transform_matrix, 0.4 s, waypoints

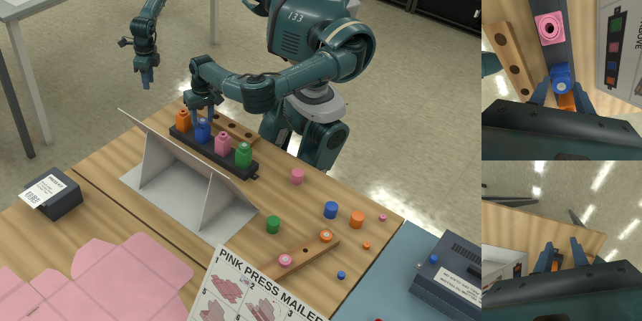R 478 -253 996, 0 2 -100, -64 -77 -1, 33. L 383 -24 964, 1 1 -100, 100 -3 1, 45. Base. Camera 934 1147 2050, -37 -61 -70, -88 48 4
right matrix: 0.770 -0.638 -0.003 0.478 -0.638 -0.770 0.017 -0.253 -0.013 -0.011 -1.000 0.996; gripper: 0.033
left matrix: 0.028 1.000 0.010 0.383 1.000 -0.029 0.010 -0.024 0.011 0.010 -1.000 0.964; gripper: 0.045
base: 0.000 0.000 0.000

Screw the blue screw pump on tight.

right matrix: 0.775 -0.632 -0.002 0.478 -0.632 -0.775 0.016 -0.252 -0.012 -0.011 -1.000 0.996; gripper: 0.032
left matrix: -0.699 0.715 0.008 0.382 0.715 0.699 0.005 -0.024 -0.001 0.009 -1.000 0.964
